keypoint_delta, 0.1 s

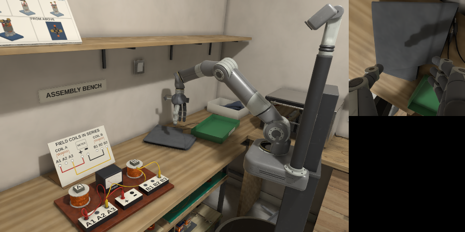R 52 614 1527, -2 98 -20, 23 20 95, 122, tips 0 -74 176, 30 72 178, 0 72 178, -30 72 178. Base. Camera 743, 2 36 93, 100 -5 0

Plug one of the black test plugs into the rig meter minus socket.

R500511540481499503499501497t500499500i500500500m500500500r500500500 B500500500
